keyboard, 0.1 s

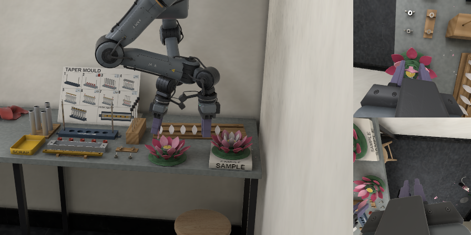R 114 656 1572, 0 100 0, 12 0 -99, 15. L -83 769 1871, -21 98 -7, 19 11 98, 37. Base. Camera 898, 0 36 93, 100 -1 0

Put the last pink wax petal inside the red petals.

L> f5 x4
